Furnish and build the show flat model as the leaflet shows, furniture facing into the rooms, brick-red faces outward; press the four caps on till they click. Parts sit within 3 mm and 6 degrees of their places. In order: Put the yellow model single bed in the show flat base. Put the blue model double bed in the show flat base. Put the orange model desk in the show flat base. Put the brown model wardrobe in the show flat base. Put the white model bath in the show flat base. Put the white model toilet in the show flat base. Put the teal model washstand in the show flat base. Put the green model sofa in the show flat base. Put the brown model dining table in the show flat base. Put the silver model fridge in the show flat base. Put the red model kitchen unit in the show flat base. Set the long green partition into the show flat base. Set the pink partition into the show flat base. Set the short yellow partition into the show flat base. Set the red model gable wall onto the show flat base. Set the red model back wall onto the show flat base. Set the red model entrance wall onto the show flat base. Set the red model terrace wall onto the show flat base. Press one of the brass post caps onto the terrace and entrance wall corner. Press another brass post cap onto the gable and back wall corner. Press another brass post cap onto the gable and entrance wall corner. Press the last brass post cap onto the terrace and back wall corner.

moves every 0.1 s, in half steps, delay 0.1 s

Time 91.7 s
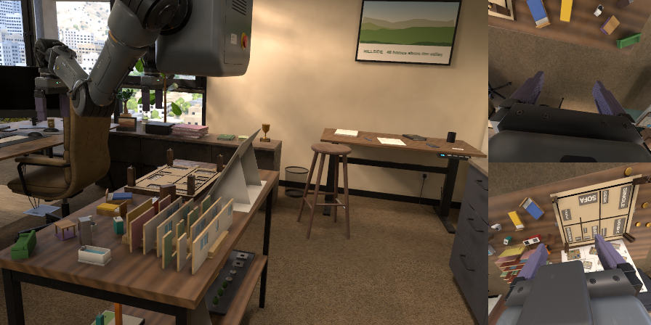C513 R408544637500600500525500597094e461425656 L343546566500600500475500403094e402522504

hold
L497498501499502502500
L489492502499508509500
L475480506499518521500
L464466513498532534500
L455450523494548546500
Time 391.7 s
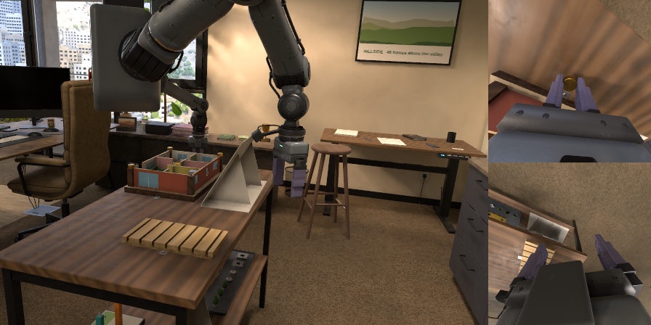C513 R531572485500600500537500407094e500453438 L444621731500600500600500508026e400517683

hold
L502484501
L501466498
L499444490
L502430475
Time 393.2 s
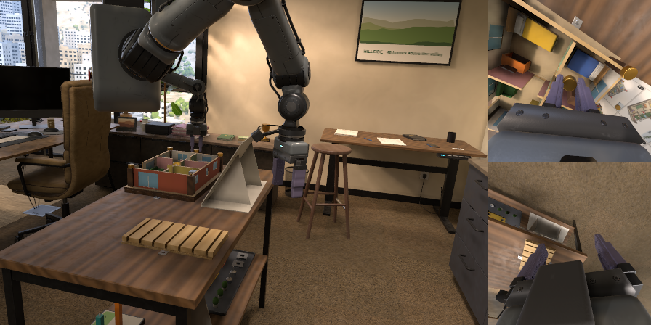C513 R531572485500600500537500407094e500453438 L447597687500600501600500508026e380501685

L509494397
L509492397
L507492398
L506492397e542528501
L506492397e556522502
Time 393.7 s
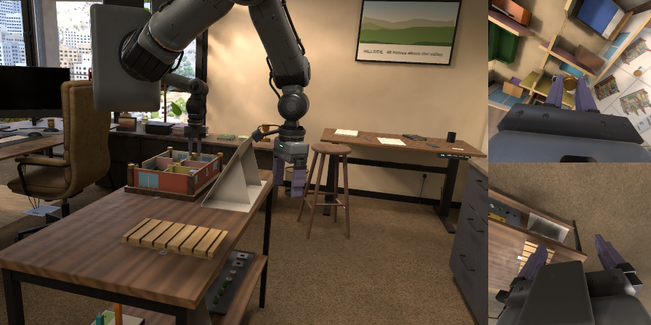C513 R531572485500600500537500407094e500453438 L449595659500600500600500508026e384506685

L509492397e570520502
L509494397e587510501
L509492397e604498497
L506492400e617492487
L505496406e616490481
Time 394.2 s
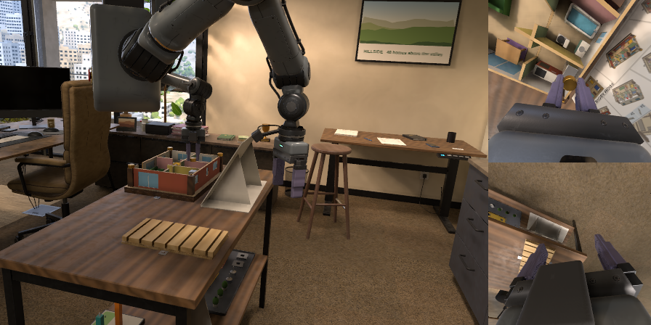C513 R531572485500600500537500407094e500453438 L451593630500600500600500508026e406510685

L503508424e599494475
L503520447e575494474
L500526469e549490482
L500526488e524490492
L499516497e509494496
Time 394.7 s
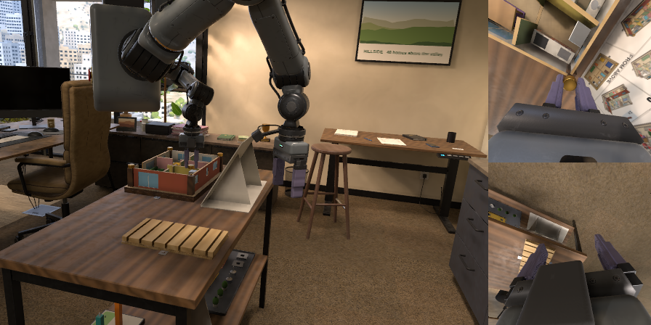C513 R532572485500600500537500407094e500453438 L452597613500600500600500508026e430508679

L501506498e506494499
Le504492500
hold
hold
L500506500
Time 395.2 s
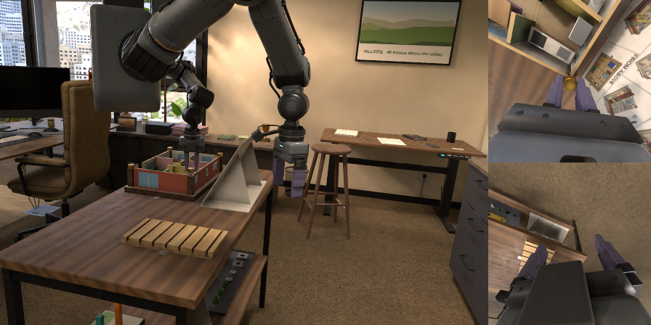C513 R531572485500600500537500407094e500453438 L452599612500600500600500508026e432506678

L502512501e506494499
L502512501e508490498
L502510501e508490498
L498508499e506496499
L500506500e498506499
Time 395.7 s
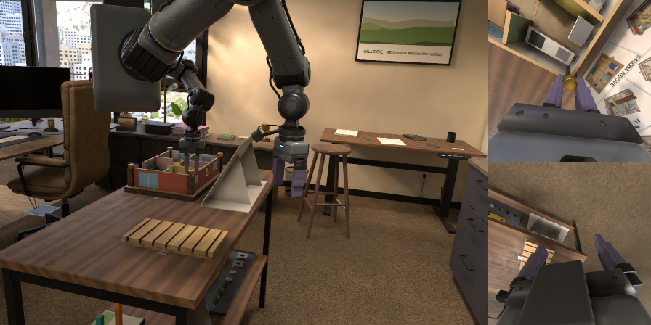C513 R532572485500600500537500407094e500453438 L452601612500600500600500508026e434505678

Le497504501
hold
hold
L500506500
L501510498
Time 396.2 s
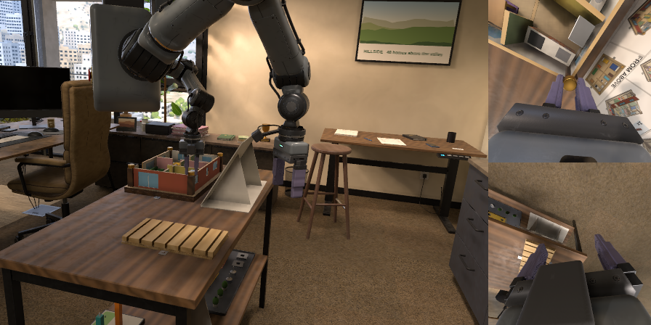C513 R531572485500600500537500407094e500453438 L452602612500600500600500508026e434505678

L501512498
L501514498
hold
hold
L501514498
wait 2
L501506498
L501500498
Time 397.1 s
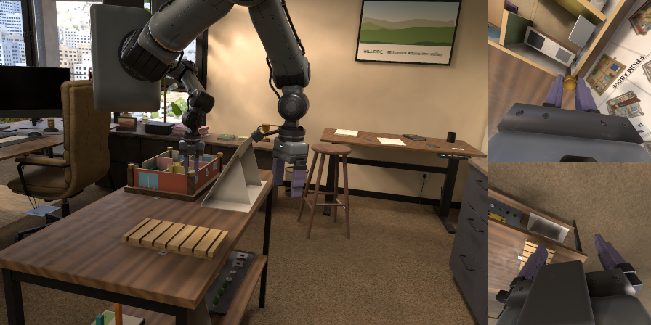C513 R531572485500600500537500407094e500453438 L452603612500600500600500508026e434506677

L501496498
L501494498
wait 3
L501496498
L501498498500500500514
hold
L501500498
hold
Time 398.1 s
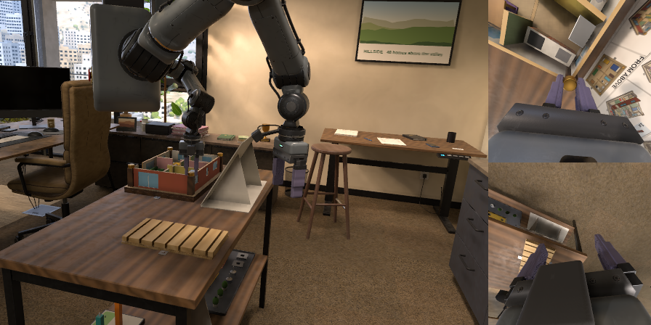C513 R531572485500600500537500407094e500453438 L452603612500600500600500508026e434506677

hold
hold
L499498502
L499484502
L501470503
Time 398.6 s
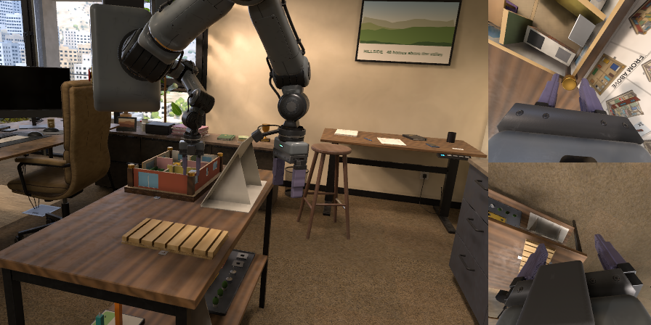C513 R531572485500600500537500407094e500453438 L452602612500600500600500508040e434506677

L505456510
L507448523500500500535e480452516
L511446547e456442524
L517450567
L519454571
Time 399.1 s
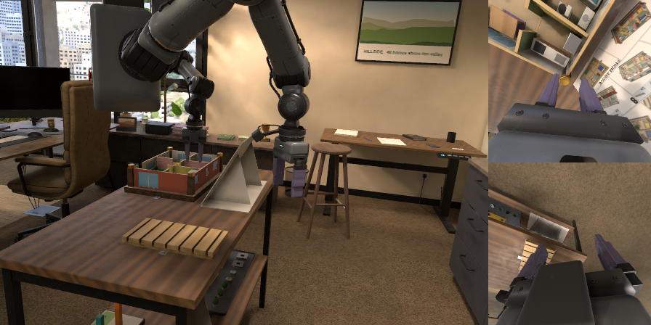C513 R532572485500600500537500407094e500453438 L454591618500600500600500508040e428496681

L518458566e440458516
L513468551e455464512
L509478534e473480505
L504490517
hold
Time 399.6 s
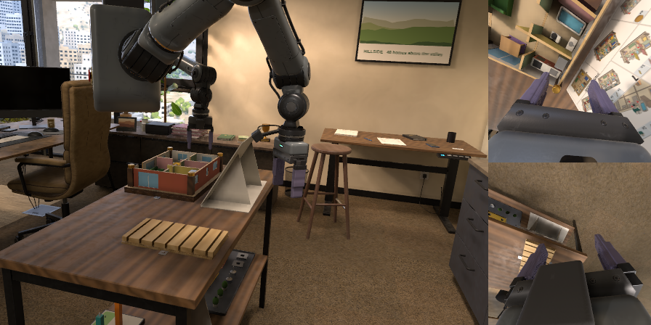C513 R531572485500600500537500407094e500453438 L458580634500600500600500508075e413487685

hold
hold
hold
hold
hold
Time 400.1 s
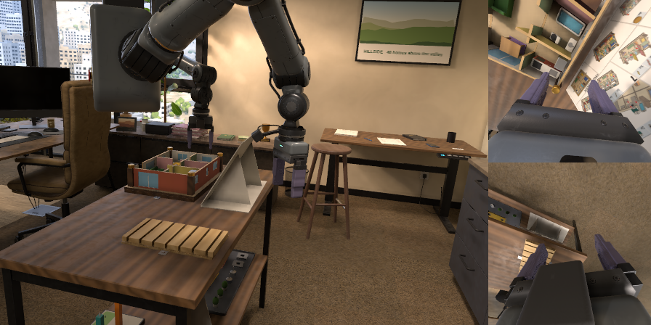C513 R531572485500600500537500407094e500453438 L458580634500600500600500508075e413487685

hold
hold
hold
hold
hold
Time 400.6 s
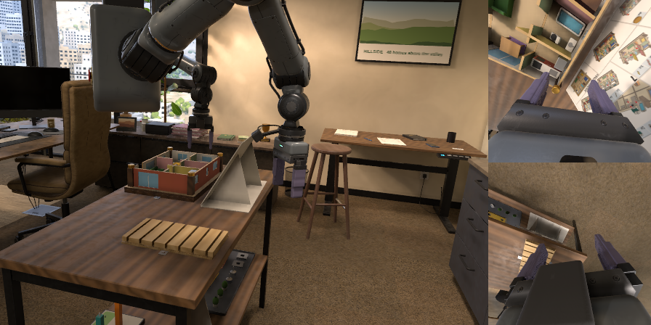C513 R531572485500600500537500407094e500453438 L458580634500600500600500508075e413487685

done
